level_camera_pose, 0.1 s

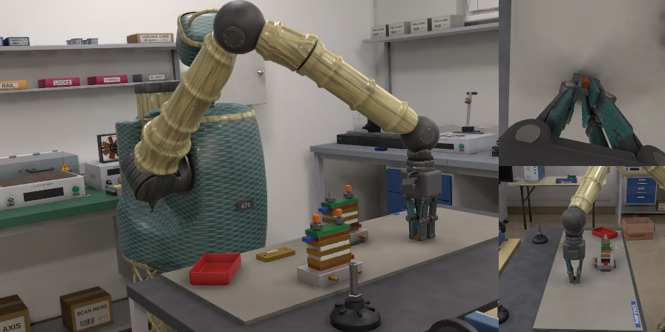R 386 381 1334, 0 100 0, -55 0 83, 13. Camera 410, -1 15 99, 100 6 0
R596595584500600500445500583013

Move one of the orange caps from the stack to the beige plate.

R597596584501600500444500583036
